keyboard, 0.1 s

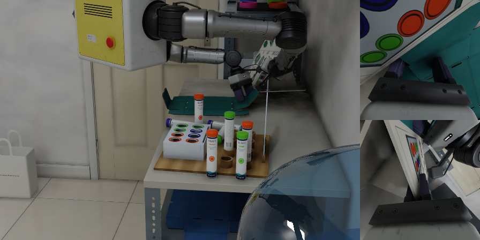R 369 513 2043, -10 33 94, -86 -50 8, 6. L 282 638 2076, 31 90 -29, -66 -2 -75, 64. Base. Camera 1528, 0 34 94, 100 0 0

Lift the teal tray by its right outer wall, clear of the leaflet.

R> d1 f1 x6 L> w1 x4
